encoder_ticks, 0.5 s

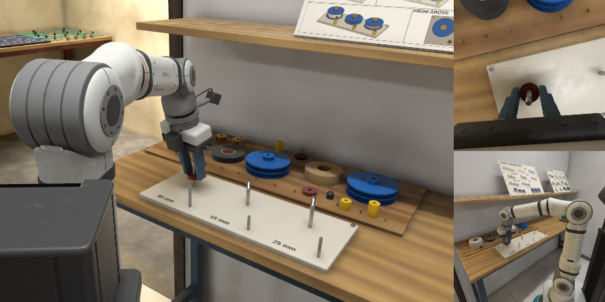R joints 16 -7 110 -8 65 35, 442 -136 42, 16 -18 -97, -74 -67 0, 33. Torso joints 121. Base. Camera -397 -123 438, 92 -9 -38, -9 -100 3
2226,1971,3296,1958,2793,2441,33,121,0,0,2048

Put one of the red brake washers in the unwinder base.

2226,1977,3330,1955,2753,2447,47,121,0,0,2048
